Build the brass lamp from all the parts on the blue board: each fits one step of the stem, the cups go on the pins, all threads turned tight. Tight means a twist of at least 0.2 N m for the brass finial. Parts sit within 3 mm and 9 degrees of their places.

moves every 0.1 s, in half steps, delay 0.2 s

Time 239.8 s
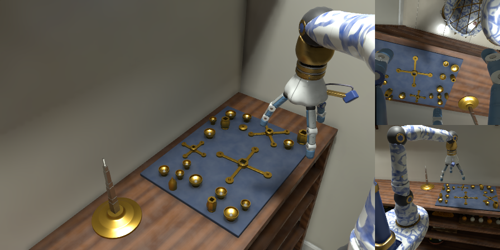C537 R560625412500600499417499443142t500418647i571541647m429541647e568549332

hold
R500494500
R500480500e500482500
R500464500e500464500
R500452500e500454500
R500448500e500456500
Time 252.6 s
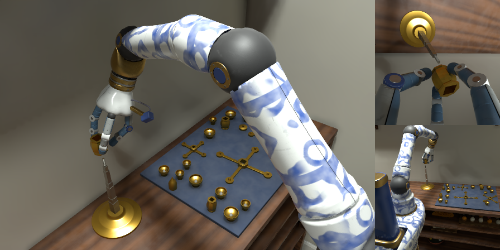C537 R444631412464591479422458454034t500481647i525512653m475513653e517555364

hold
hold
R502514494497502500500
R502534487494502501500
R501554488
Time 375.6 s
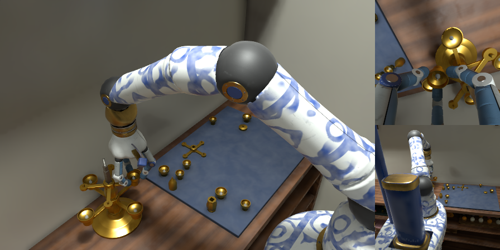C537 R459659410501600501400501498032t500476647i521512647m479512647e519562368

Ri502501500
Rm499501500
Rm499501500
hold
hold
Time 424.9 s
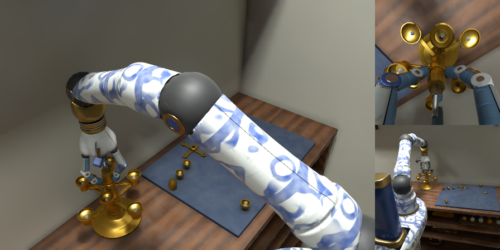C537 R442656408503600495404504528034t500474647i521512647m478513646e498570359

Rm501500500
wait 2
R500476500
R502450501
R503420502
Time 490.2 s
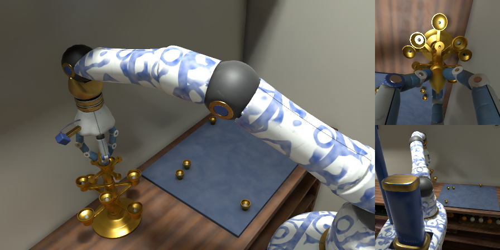C537 R442639408500600500464500593020t500482646i516509646m484509647e514572371

R500496500502614501500
R500498500499614502500
R499498502499616502500
R500498500502616501500
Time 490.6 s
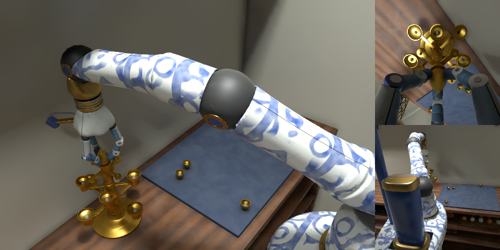C537 R442639408500600500546500589020t500483646i516509646m484510647e512574367

R500498500502614501500
R500496500499614502500
R500496500499608502500
R500498500500570500500
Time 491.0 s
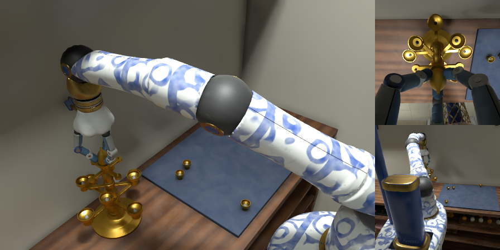C537 R442639408500600500597500524020t500483646i516509646m484510647e511575365

hold
hold
hold
R500496500502510501500t500506498i491497497m509494496
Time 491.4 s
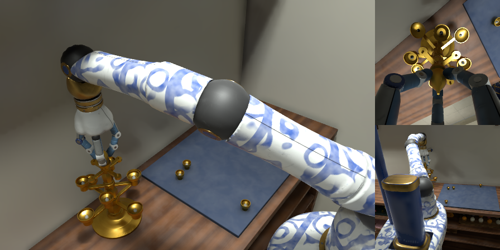C537 R442639408500600500596499473020t500483646i516509646m484510647e510576364

Rt500501500i499500500m501500500
R501496498502468501500t500499500i501500500m499500500
R503498500500420500500t500498499i501501499m499501499
R502498501500396500500t500498499i501500499m499501499
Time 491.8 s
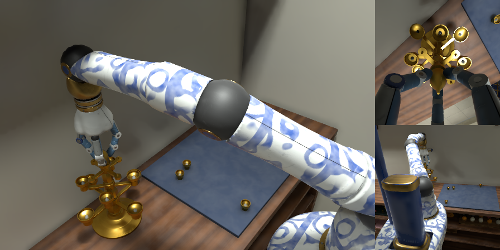C537 R442639408500600500595500469022t500482646i517509647m484510647e510576363

R500500500501392498500t500498500i502501500m498502500
R500500500501390498500t500497500i503502500m496502500
R500500500501390498500m496502500e504496508
R502500501500390500500t500497500m497501500
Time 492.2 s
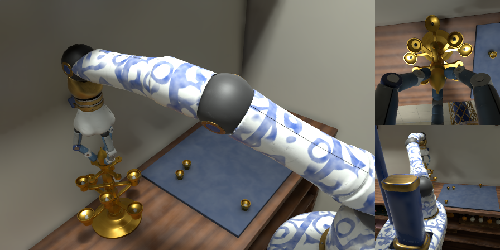C537 R442639408500600500594500535026t500479646i519510646m481511647e512574365

R501500498500390500500m499500500
R503498500501390498500t500499501i501500500
R502498501501390498500t500499501
R500500500500392497500
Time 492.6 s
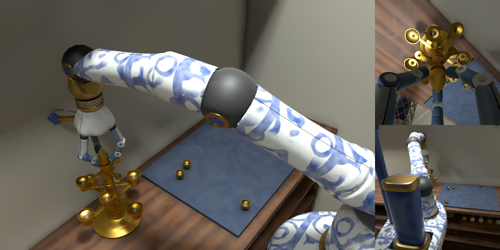C537 R442639408499600500539500592033t500476646i521512646m478513647e513572367

R500500500500392497500
R500500500501390498500
R502498501500390500500
R502498501500390500500
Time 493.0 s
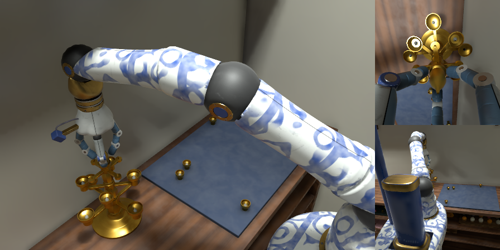C537 R442639408500600500461500592034t500475647i522512646m478512647e515572370

R502500501501390498500e503498510
R500500500501392498500
R500500500501392498500
R502500501501390498500
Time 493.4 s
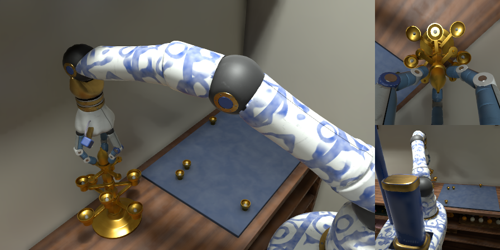C537 R443639408499600500407499535034t500475647i522512646m478512647e516570373

R500500500500390497500
R498500499500390497500
R499500502501390498500
R502500501500390500500
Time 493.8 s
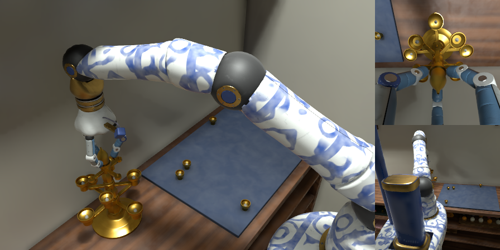C537 R442639408500600500410500457034t500475647i522512646m478512647e517570376

R502498501500392500500
R500500500501392498500
R498500499501398498500
R500500500500434500500
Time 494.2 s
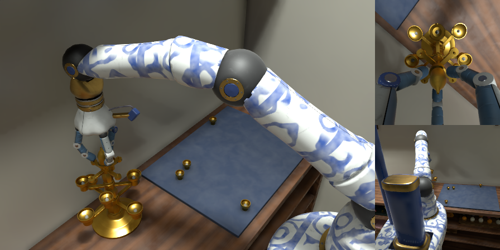C537 R442639408500600500468500405034t500475647i522512646m478512647e519570379

hold
hold
hold
Rt500503500i498499500m503499500
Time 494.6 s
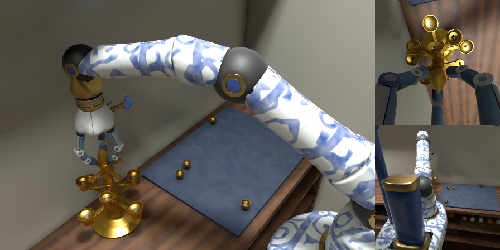C537 R442639408500600500517500401034t500475647i522512646m478512647e519571381

R500500500500500500500t500506500i496498500m505497500
Ri496498500
Rt500506500i496498500m505497500
Rt500506500i496498500m505497500
Rt500501499i499500499m502499499
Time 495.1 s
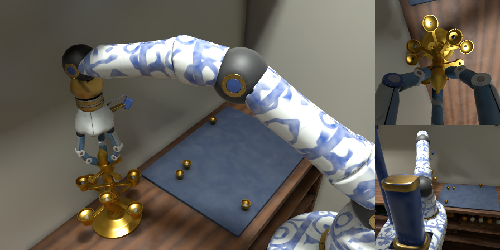C537 R442639408500600500517500401026t500480647i519511647m482510647e519571381

Rt500509495i488493494m512493493
Rt500518490i478487486m523487485
R500498500500508500500t500523486i472484480m529484479
R503498500500544500500t500522487i473484481m528484480
R503496500500584500500
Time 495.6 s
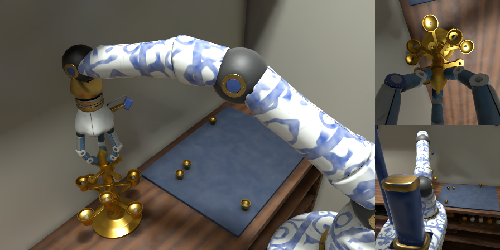C537 R442639408500600500517500401021t500482646i517510646m484509647e519571381

R503496500500606500500t500521488i473485482m527484481e492498480
R501496498500610500500
R501496498500610500500
R502496497499610502500
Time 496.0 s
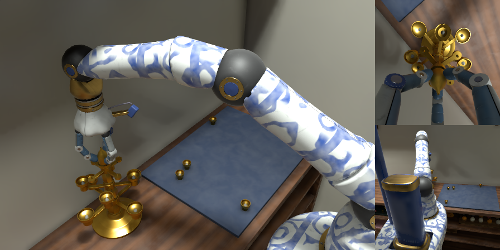C537 R442639408500600500466500406019t500484646i516509646m485509646e518571379

R502496497499610502500
R501496498500608500500
R500496497500608500500
R500496497502606501500
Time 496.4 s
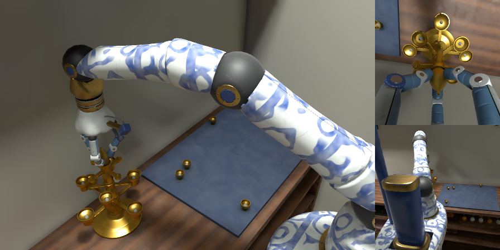C537 R443639408500600500408500460019t500484646i516509646m484509646e517570376

R500496497500588503500
R500496497499566502500
R500496497500554500500
R498496499500552500500
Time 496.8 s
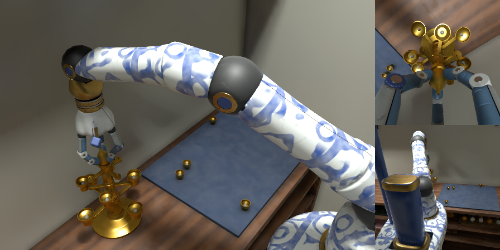C537 R443639408500600500405500532019t500483646i516509646m485509646e516571373

R498496499502554501500
R498496499500554503500
R497496498499552502500
R497496498500552500500
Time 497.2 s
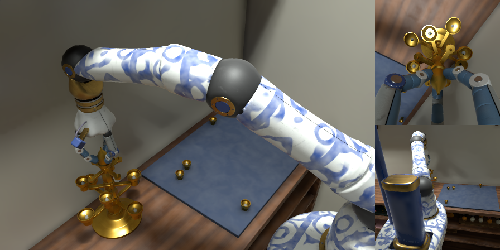C537 R443639408501600500425500566019t500483646i517509646m485509646e515571372

R497496498502554501500
R498496499502554501500
R498496499499552502500
R496496499499552502500i471487481m526482481e494506488
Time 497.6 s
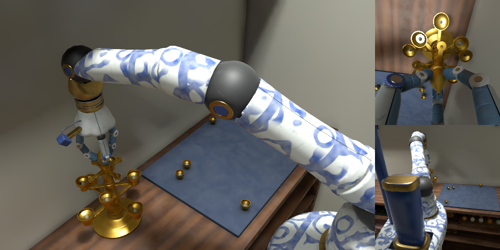C537 R443640408500600500456500590019t500483646i517509646m485510646e515572371

R496496499502554501500
R496496499502554501500
R497496500500554500500
R497496500499554502500i470489481m524480480
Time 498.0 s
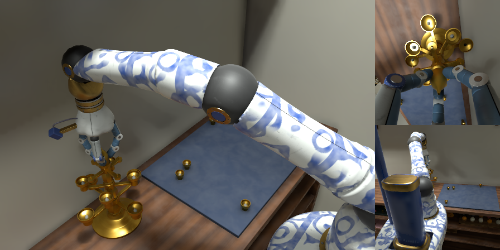C537 R443640407500600500493500600019t500484646i517508646m486511646e513572368

R497496500502554501500
R497496500502552501500i469491481m523477480
R497494500502540501500
R497494500502526501500
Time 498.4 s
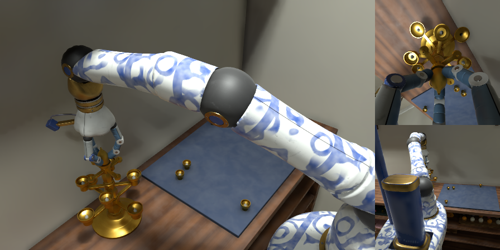C537 R442640407500600500532500595019t500484646i518506646m487512646e513573367

R499496502500520500500i468493481m522476481
R499496502499518502500
R499494502500518503500t501521489m522475481
R499494502502518501500
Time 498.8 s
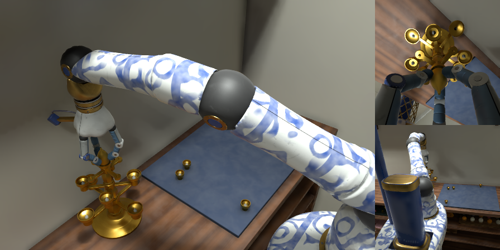C537 R442640407501600500553500585019t500484645i518506646m487512646e512574367

R500500500500500500500t501521489i467494481m521474480
hold
hold
Rt501520489i467495481m521473480
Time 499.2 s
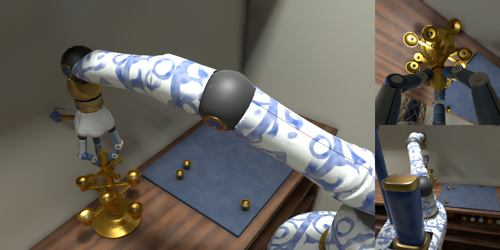C537 R442640407500600500559500581019t500484646i518507646m487512646e512573366

hold
Rt501520489i468494481m522475480
Rt500510495i485495493m512489493
Rt500499500i500500501m501500500
Ri501501500m499500500
Rt500499500m498500500
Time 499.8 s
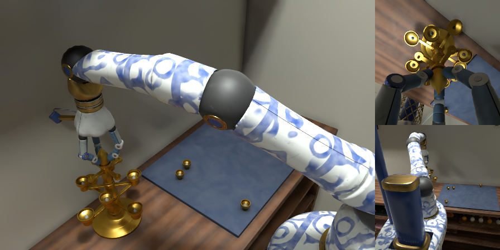C537 R442640407500600499557500582020t500484646i518507646m486512646e512573367

R500500500t500498499i501502499m498500499
Rt500497500i502502500m497500500
Rt500493500i505505500m493501500
Ri504505501
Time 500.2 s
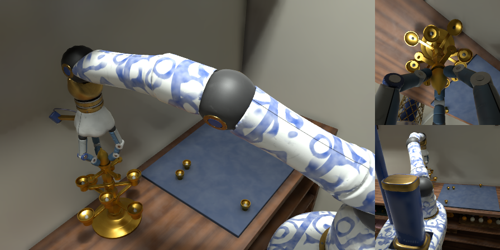C537 R442640407500600500558500582025t500481646i520508646m484514646e512573367

Ri501503500m495500500
hold
Rt500499500i499501500
hold
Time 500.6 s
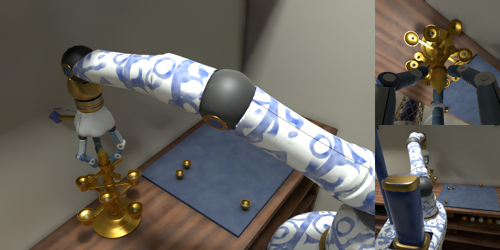C537 R442640407500600500558500582036t500475646i523513646m477514646e512573367

hold
R500478500t500497500i502501500m498501500
R502454501
R511436508
R523434516
R540464530500498500500
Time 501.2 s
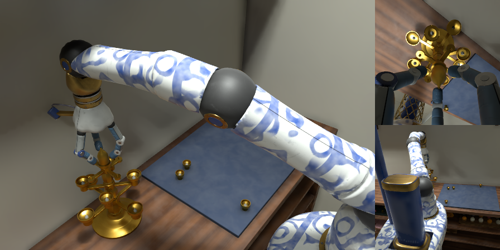C537 R442637407500600500558500582039t500473646i524514646m476514646e513573367

R557506545500496500500
R569542555500494500500
R576562563501492498500
R579570565501490498500
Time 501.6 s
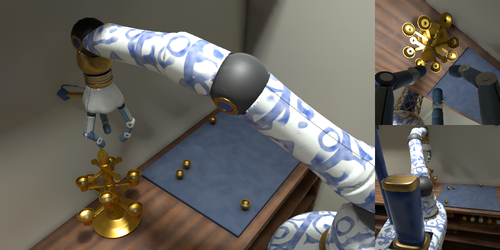C537 R450628413499600500557501582042t500471646i525514646m475515646e518566368

R580572563500490500500
R582574565500488500500
R580574563501488498500
R574580559501490498500
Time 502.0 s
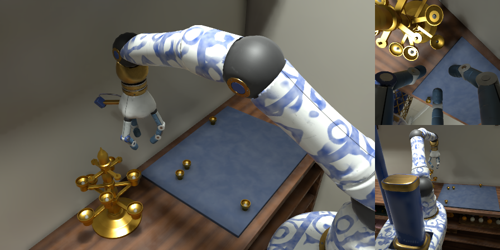C537 R466642427500600499551501586042t500471646i525514646m475515646e523561372

R565588553503492500500e496518534
R552592541502494501500e488528531
R535590527500496500500e487532530
R518572513
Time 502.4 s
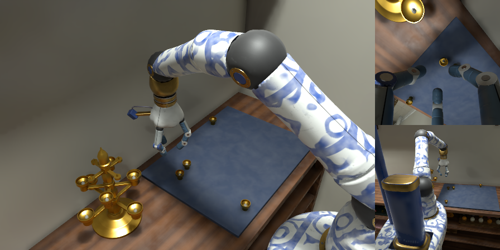C537 R480657438500600499545501589042t500471646i525514646m475515646e525563379

R507548505
R500524500
hold
hold
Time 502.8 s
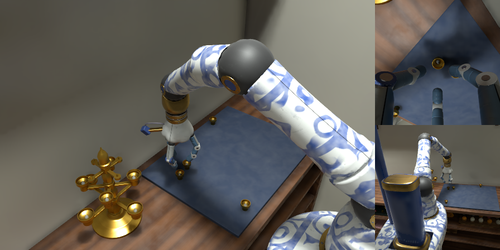C537 R487675443500600499543501591042t500471646i525514646m475515646e522569384

hold
R502520501503500500500
R502540501
R500548500
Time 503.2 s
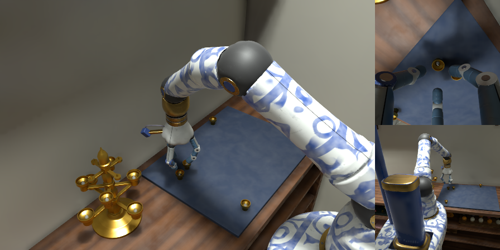C537 R487677443500600500543500590042t500471646i525514646m475515646e522569385

R500544500
R500538500
R500530500
R500516500
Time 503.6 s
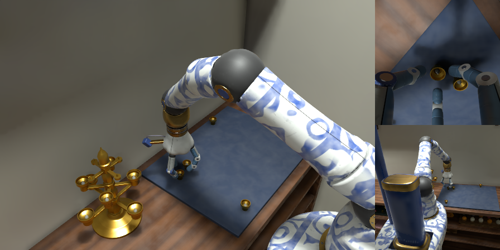C537 R487687443500600501543499590042t500471646i525514646m475515646e519574386

hold
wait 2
Rt500504500i496498500m504498500
hold
Rm504498500
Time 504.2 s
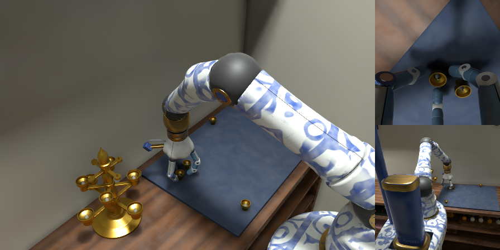C537 R487690443500600501543499590042t500471646i525514646m475515646e518576388

Rt500504500i496498500m504497500
Ri496498500m504497500
Rt500504500i496498500m504497500
Rt500504501i496498500m504498500
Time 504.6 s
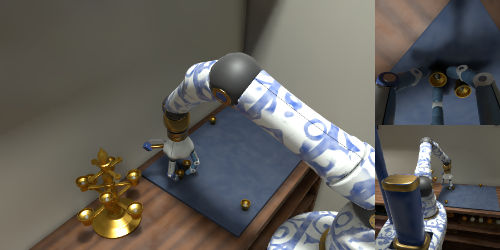C537 R487690443500600501543499590032t500476646i521512646m479512646e518576388

Ri496498500m504498500
Rt500499500i499500500m501500500
Rt500503498i495497497m506497497
Rt500508496i489494494m511494494
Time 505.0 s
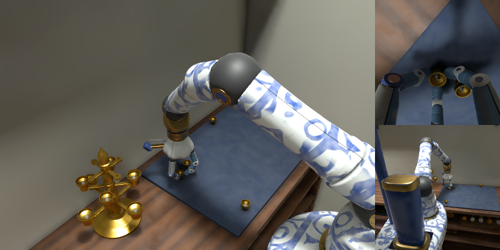C537 R487689443500600501543499590025t500480647i518510647m483510647e518576388

Rt500511495i486492492m514492492
Ri487493493
Ri487493494
Rm513493494
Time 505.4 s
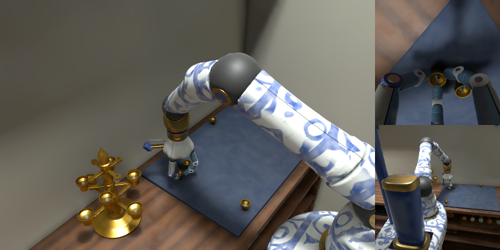C537 R487690443500600501543499590022t500480646i517509646m484509646e518576388

hold
hold
R500476500
R498452496500498500500
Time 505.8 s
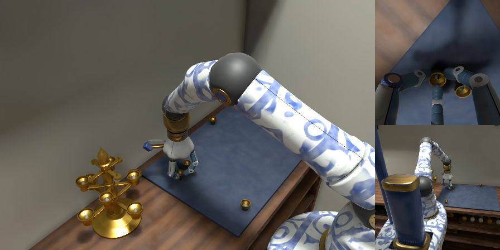C537 R487690443500600501543499590022t500481646i517509646m484509646e518576388

R489426485500490500500
R475410470500478500500
R461402455498460499500
R451404441498444499500
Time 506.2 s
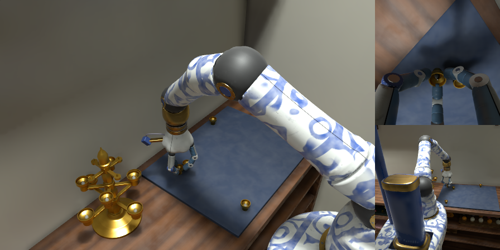C537 R486681442500600501540499592022t500481646i517509646m484509646e521571385

R444408434498434499500
R442410433500428500500
R442412433500426500500
R443412431498424499500
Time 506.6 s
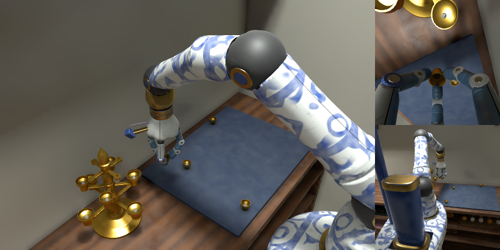C537 R476661430499600501504500600022t500481646i517509646m484509646e525561376

R442412430500428497500
R442414433500432497500
R444424434498442499500
R449442440499456502500m512492494
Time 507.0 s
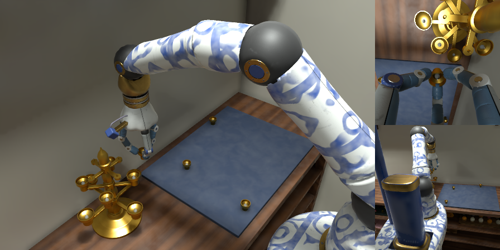C537 R464642416499600501451499587022t500481646i517509646m484509646e528556371

R458482451500472500500
R469518464500486500500
R483538483
R495538494
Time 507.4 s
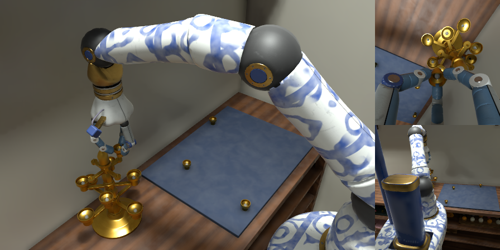C537 R454630403499600501425499566022t500480646i516509646m484509646e526557368

R501524498
R500508500
hold
hold
